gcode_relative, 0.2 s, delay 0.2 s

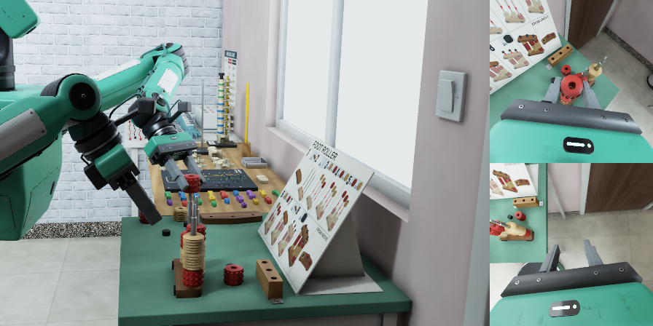R 412 -398 253, 54 13 -83, 25 -97 0, 49. L 468 -17 207, 51 -51 -70, -71 -71 0, 41. Camera 499 -1319 523, 6 98 -20, 100 -6 3

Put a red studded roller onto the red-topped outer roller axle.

T2 G91 G1 X-0.4 Y0.3 Z-35.5 A0.0 B0.0 C0.0 S31.2
